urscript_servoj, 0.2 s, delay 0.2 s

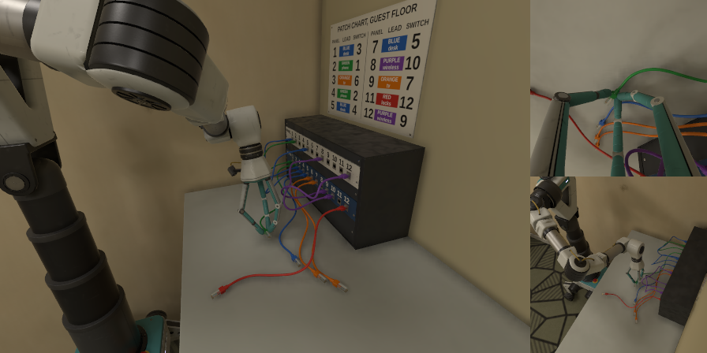R joints 78 30 -112 105 63 -77 71, 537 -120 854, 10 -19 -98, 97 22 6, 7, tips 0 -21 198, 4 1 200, -4 0 199. Torso joints 481. Base. Camera 395 -685 1262, 22 89 -40, 96 -27 -6
servoj([1.3591, 0.5181, -1.9570, 1.8240, 1.1065, -1.3361, 1.2428])
rq_move(245)
set_thumb([0.000, -0.021, 0.198])
set_index([0.004, 0.001, 0.200])
set_middle([-0.004, 0.000, 0.199])
set_torso([0.481])
set_base([0.000, 0.000, 0.0000])

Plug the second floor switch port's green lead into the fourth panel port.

servoj([1.4154, 0.4227, -2.0174, 1.9306, 1.0399, -1.4173, 1.1635])
rq_move(235)
set_thumb([0.000, -0.014, 0.197])
set_index([-0.011, -0.007, 0.194])
set_middle([0.011, -0.006, 0.193])
set_base([0.000, 0.000, 0.0003])
